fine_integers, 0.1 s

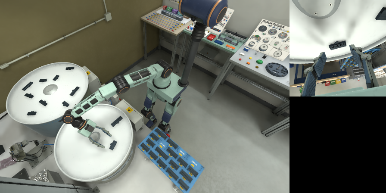R 641 25 63, -23 62 -75, -94 -35 1, 73. Base. Camera 657 446 1011, -40 -41 -82, -70 72 -3
64078,2476,6349,-21414,14974,8183,7334,0,0,0

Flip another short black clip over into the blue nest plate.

64074,2335,5549,-20989,14654,8701,7334,-1,4,1
